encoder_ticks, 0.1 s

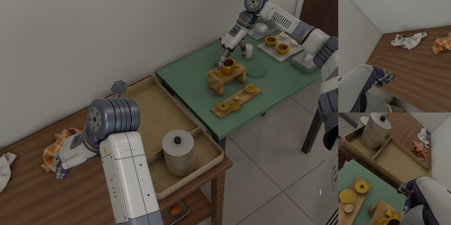R joints -36 65 60 73 101 -93 -72, 310 -675 168, 0 0 -100, 79 62 0, 72, tips 15 -12 123, 15 106 123, 6 43 74, -10 40 66, -21 39 59. L joints 91 1 -61 71 46 -100 57, 639 -58 370, 0 0 -100, -100 0 0, 96, tips 15 12 123, 21 -106 124, 4 -106 125, -13 -107 122, -28 -104 102. Torso joints 724. Base. Camera 355 284 965, 16 -64 -75, -99 -13 -10
1634,2791,2734,2882,3192,993,1234,72,15,-12,123,15,106,123,6,43,74,-10,40,66,-21,39,59,3083,2061,1354,2860,2576,910,2692,96,15,12,123,21,-106,124,4,-106,125,-13,-107,122,-28,-104,102,724,0,0,2048

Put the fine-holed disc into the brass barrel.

1628,2770,2744,2914,3176,1012,1273,67,15,-4,124,15,97,124,6,43,74,-10,40,65,-21,39,59,3083,2062,1354,2860,2576,910,2692,96,15,12,123,21,-106,124,4,-106,125,-13,-107,122,-28,-104,102,724,0,0,2048
